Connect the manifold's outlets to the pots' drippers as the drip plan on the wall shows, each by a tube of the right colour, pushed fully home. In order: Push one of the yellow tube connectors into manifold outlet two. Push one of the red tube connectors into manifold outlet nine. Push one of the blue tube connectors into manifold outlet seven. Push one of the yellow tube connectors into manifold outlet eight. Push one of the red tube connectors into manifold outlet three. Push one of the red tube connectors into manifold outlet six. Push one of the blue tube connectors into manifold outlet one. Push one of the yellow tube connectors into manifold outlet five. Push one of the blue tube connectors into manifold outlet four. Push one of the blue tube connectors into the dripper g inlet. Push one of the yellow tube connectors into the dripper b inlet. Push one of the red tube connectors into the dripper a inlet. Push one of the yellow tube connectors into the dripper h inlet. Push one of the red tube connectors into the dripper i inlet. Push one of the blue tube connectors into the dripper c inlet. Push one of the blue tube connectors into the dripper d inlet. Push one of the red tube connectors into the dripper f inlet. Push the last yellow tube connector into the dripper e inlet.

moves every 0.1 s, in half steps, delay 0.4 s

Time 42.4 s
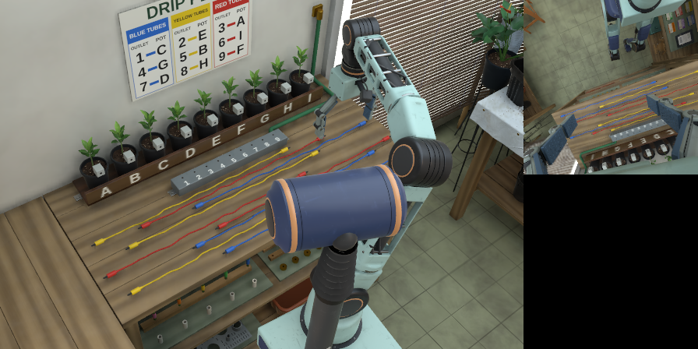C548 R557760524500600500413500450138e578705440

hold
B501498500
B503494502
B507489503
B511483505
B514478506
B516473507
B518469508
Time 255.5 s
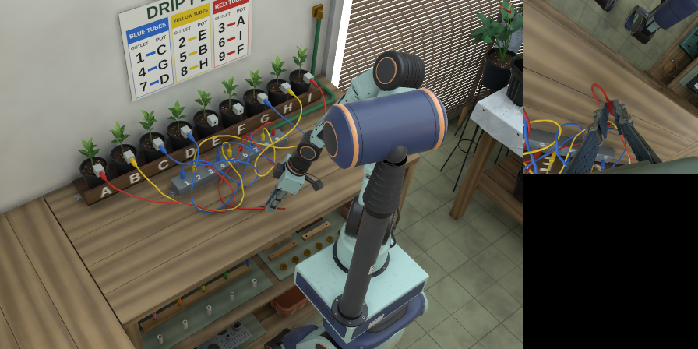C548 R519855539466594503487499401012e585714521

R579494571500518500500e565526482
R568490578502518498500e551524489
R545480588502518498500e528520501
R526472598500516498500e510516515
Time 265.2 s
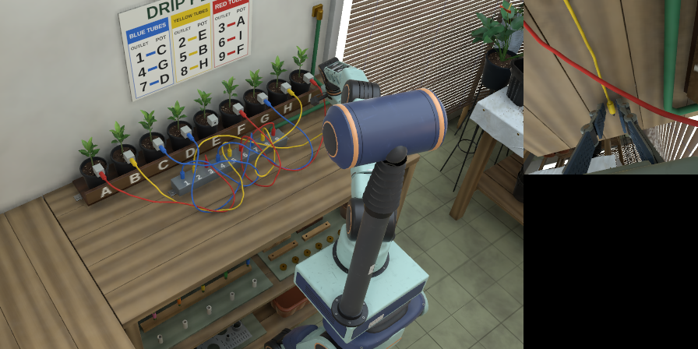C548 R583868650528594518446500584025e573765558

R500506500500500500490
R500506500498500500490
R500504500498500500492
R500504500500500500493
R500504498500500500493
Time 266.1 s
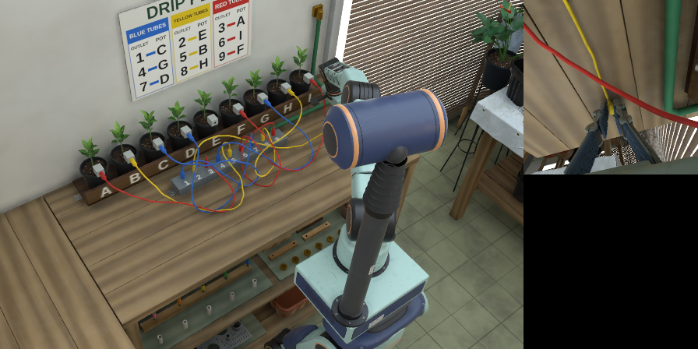C548 R583869650528594518446500584013e573765558

R500482500
R500454500500494500500
R498426500500486500500
R496404500500478500500
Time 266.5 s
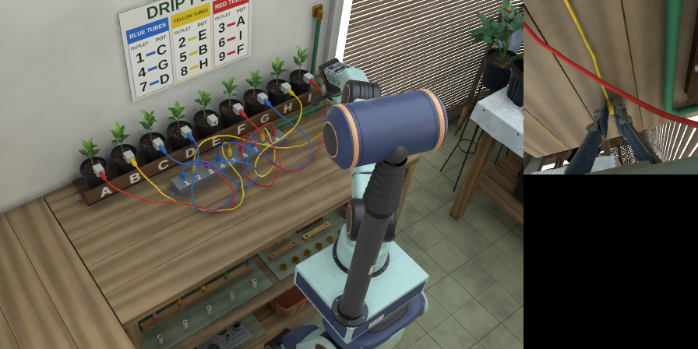C548 R583869650528594518446500584012e573765558

R494396499500472500500
R477400492498470500500
R456408486498470500500
R438420478498472498500e497442466
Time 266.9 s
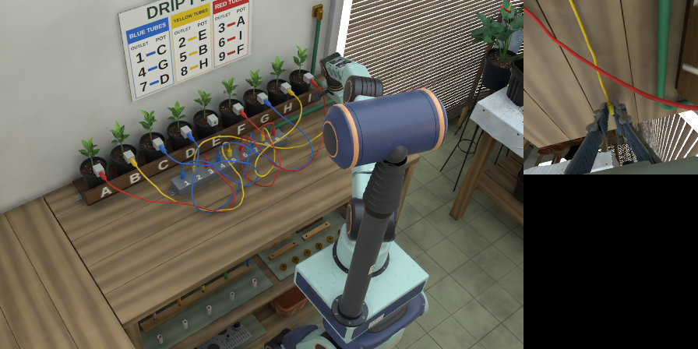C548 R583857650527594520439500580012e575754555

R425432471500470498500
R416454464500470500500
R409474455498470500500
R405488449498470500500
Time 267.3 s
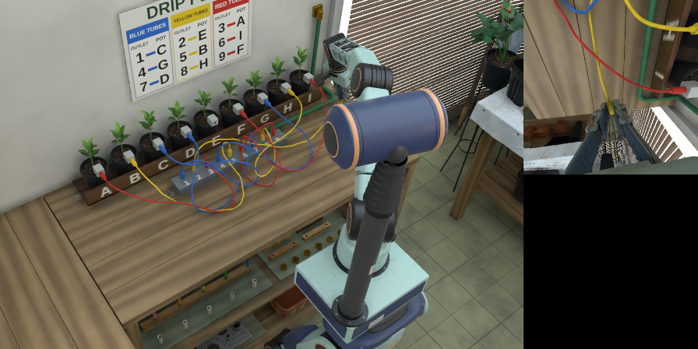C548 R576836648522594526423500564012e575739547

R402496445498470500500
R404498445498470500500e483474474
R402498445498470500500e486478475
R402498445498470500500
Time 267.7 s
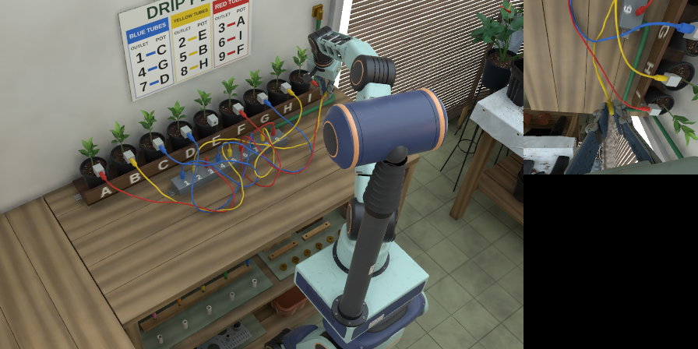C548 R557827639516594530411501545012e571729539

R400498444500470500500
R402498443500470500500
R404498445498470502500
R400500444498470502500
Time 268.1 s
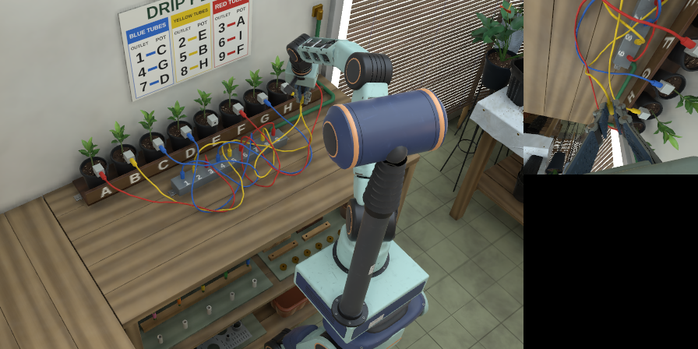C548 R536827627509594533403501523012e567723533

R400498444498470500500e479496492
R400496444498470500500e479500494
R404500447498470500500e476502496
R404502447500468500500e474504497
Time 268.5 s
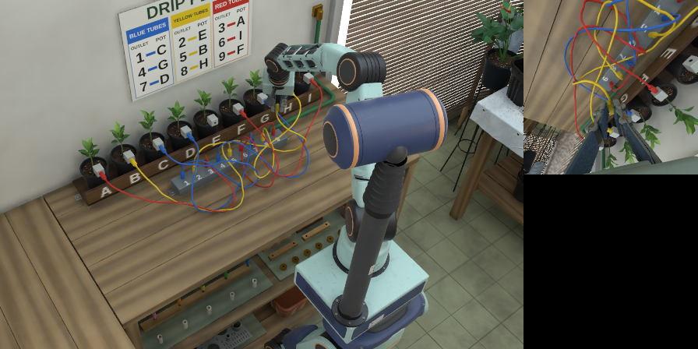C548 R518826617502594534400501504012e563721530

R411506453500468500500e476506502
R433520470500470502500e483516514
R451536491500470502500e490524525
R473550507500470502500e497534534
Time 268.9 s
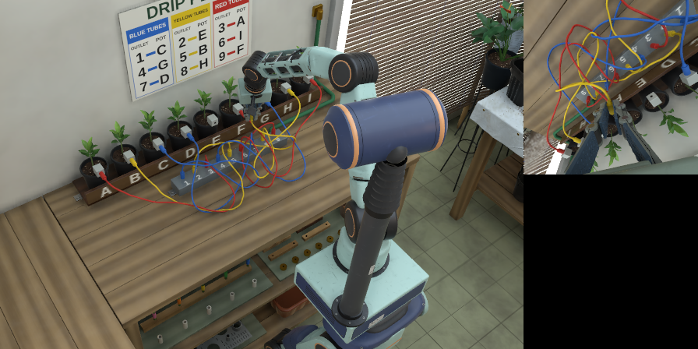C548 R497826605495594533402501481012e557720528

R481554516500470500500e502538540
R486546519500476500500
R486532521500484502500
R488518519500492502500
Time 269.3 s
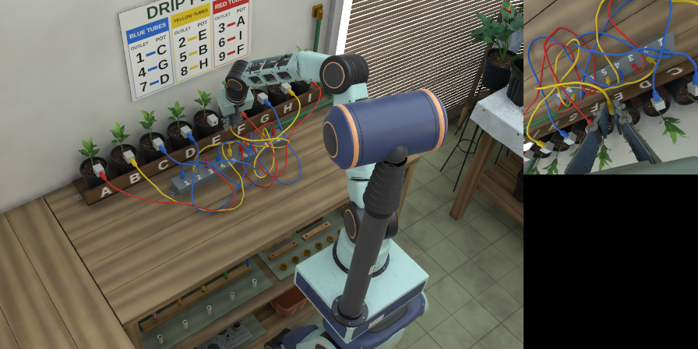C548 R481830598488594531409502459012e553723530

R489506515
R491500509
R496500504
hold
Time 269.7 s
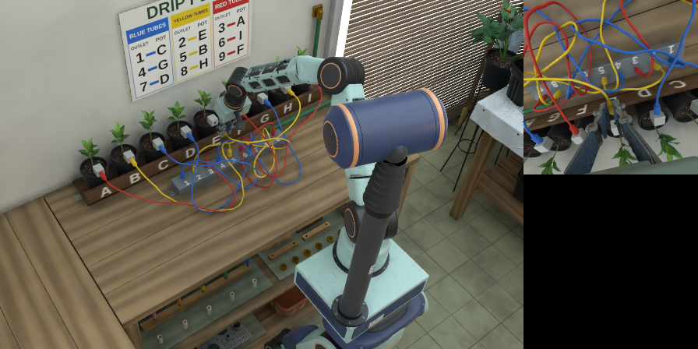C548 R477840602482594528418501443012e553732539

hold
hold
hold
hold
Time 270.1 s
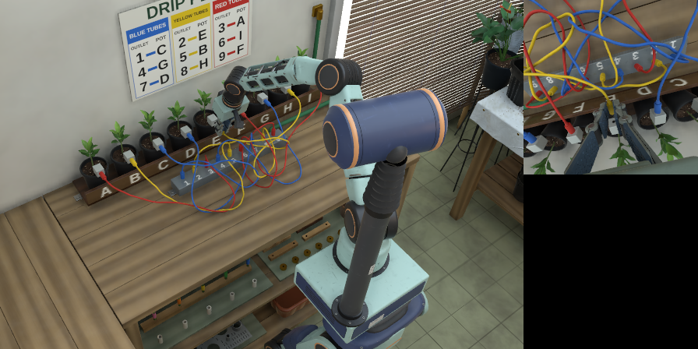C548 R476840604482594528418501443012e552733540

R498500504500500498500
R497500508
R495502513498498498500
R494500517
R492500521
R488500519
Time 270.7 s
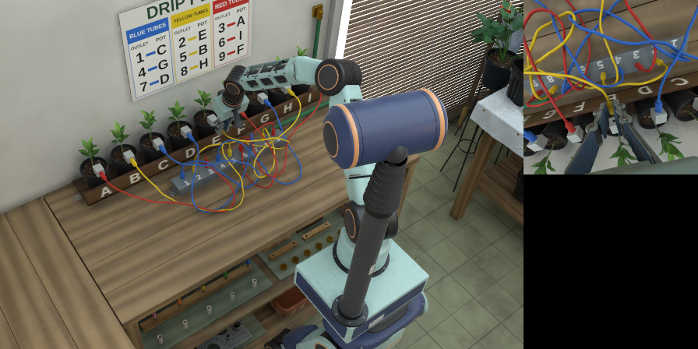C548 R476840605482594528418502443012e551734540

R486500517500500500500
R488500517
R486500519
R486500519
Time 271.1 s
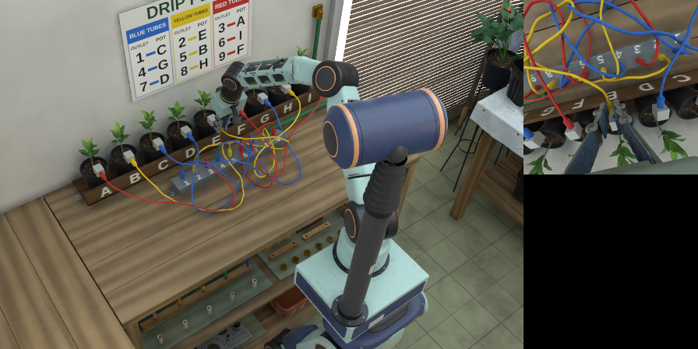C548 R474840609483595527419501442012e550738542

hold
R489500515
R495498509
R496500504
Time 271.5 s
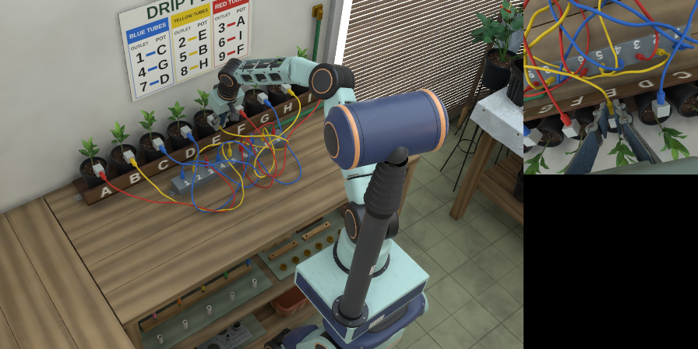C548 R472840611484595525419502442012e548741544

R500500500
R502500496
R504500496
hold
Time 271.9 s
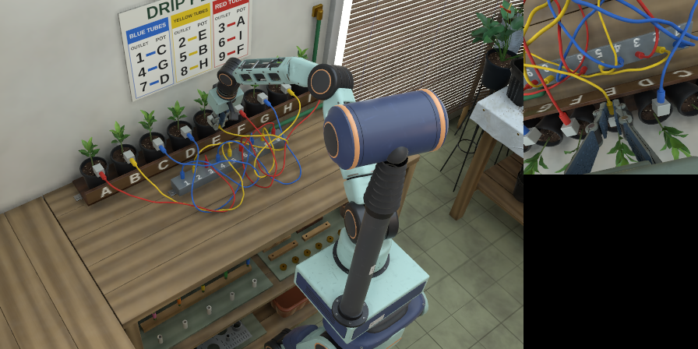C548 R472840611483595526419501442012e548741544

hold
R502500496498502498513
hold
R502500498500500500500
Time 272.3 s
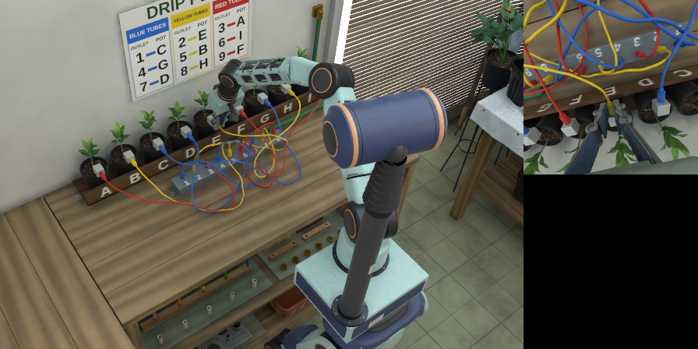C548 R472841611482595527419501442012e549739543

hold
R502496500
R502488498
R503470494
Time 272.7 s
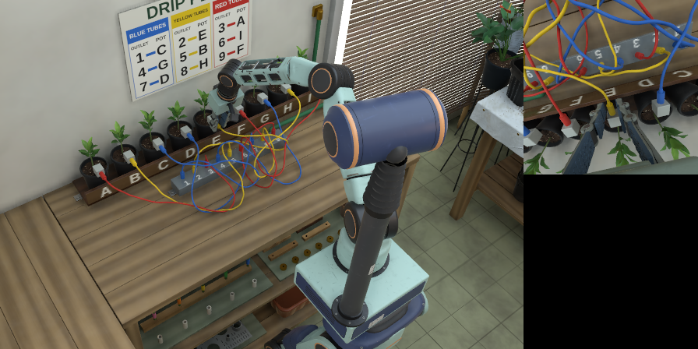C548 R472841611483595526418502442026e548740543

R507448489
R516434478e526460477
R525428465e535450468
R535436448e540440458
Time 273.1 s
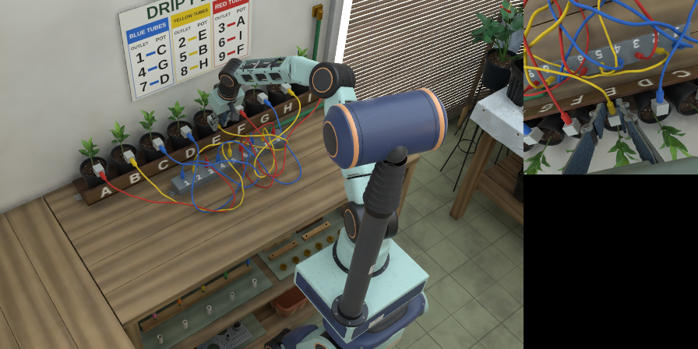C548 R473838610483595527418501442026e550738542

R546450433
R555462424500500500540
R558468420498500500540
R560468418498500498540
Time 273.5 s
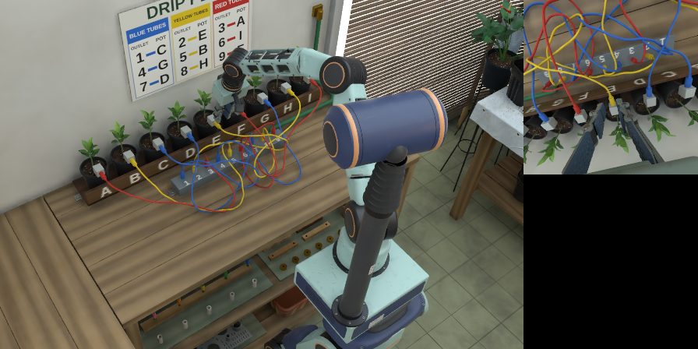C548 R478823603483595527418502442026e557726535

R560470418498500498540
R558470418498500498540
R560468420498500498540e530456401
R558468420498500500540
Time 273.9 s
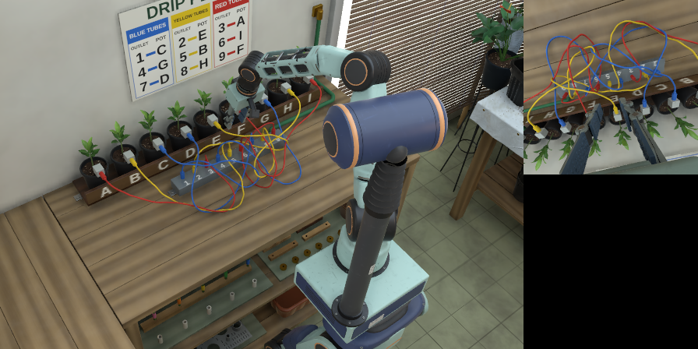C548 R489816588482594528418501442046e564715523

R557470424498500498540
R544478437498500498529
R530486455
R518492476
